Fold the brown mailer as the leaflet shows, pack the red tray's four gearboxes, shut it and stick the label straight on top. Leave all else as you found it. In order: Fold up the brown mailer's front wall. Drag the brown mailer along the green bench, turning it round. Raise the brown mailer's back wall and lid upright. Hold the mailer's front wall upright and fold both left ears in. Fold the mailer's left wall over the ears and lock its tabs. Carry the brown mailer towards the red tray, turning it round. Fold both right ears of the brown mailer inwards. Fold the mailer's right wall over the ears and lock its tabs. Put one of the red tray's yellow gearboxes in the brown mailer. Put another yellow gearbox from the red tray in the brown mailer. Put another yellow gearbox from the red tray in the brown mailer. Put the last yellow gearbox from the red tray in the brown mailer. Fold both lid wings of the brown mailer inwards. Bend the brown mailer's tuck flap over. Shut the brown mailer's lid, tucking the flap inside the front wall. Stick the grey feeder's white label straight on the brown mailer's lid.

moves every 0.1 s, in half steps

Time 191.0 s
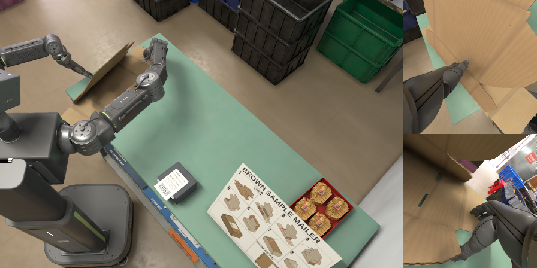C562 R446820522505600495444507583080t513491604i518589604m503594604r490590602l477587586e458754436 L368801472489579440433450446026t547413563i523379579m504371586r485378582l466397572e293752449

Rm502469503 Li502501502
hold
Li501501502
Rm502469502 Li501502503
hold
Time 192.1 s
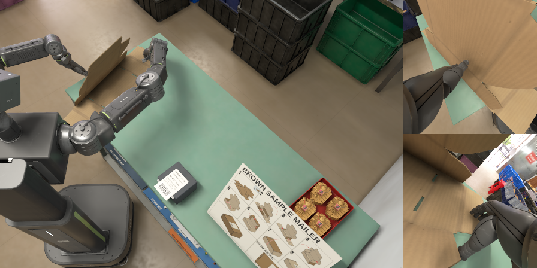C562 R446820522505600495444507583080t513490603i518589604m504589604r490590602l477587586e458754436 L368801472489579440433450446023t547413563i522383585m504371586r485378582l466397572e293752449

Li501498498
Rm501475502
Rm501477502 Li500498497
Rm501478503 L504500501
Rm501479503 Li499499498
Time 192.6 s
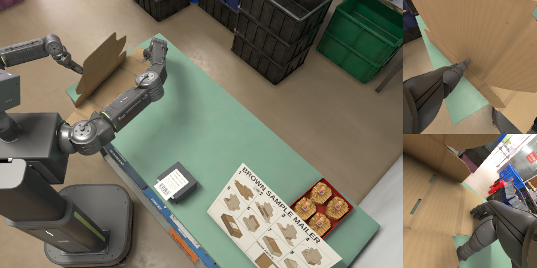C562 R445819522506600494444508583080t513490603i518589604m504586604r490590602l477587586e458754436 L368801472489579440433449446025t546413563i523381582m504371586r485378582l466397572e293752449

Rm500480503
Rm500480503 Lt500499499
Rm500481503
Rm501482504 Lt501500499
hold
Rm501483504
Rm500483503 Lt502501500
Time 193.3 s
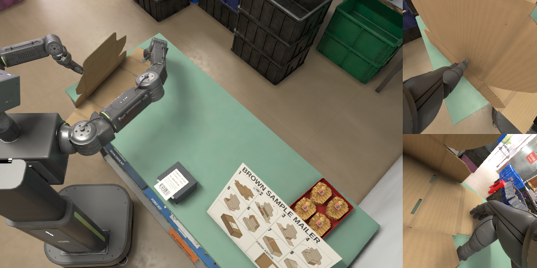C562 R446819522505600494444508583080t513490603i518589604m504587606r490590602l477587586e458754436 L369801472489579440433449446024t546412562i522380581m504371586r485378582l466397572e293752449

Rm500484503 Lt501500500
R506534487m500485503 Lt502500500
Lt501500500
Rm500486503 Lt502501500
Rm500487503 Lt502501500
hold
Rm501488503
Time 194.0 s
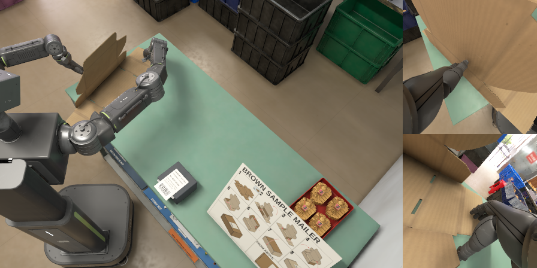C562 R446819522506600494444508583080t513490603i518589604m504587606r490590602l477587586e458754436 L369801472489579440433449446025t546413562i522380581m504371586r485378582l466397572e293752449

hold
Rm500489503
hold
Rm500490503 L503502501
R507534489
Rm500491503
Rm500491503
Rm500491503 Lt501500500
Rm500492503
Lt502501500
hold
Rm499493503
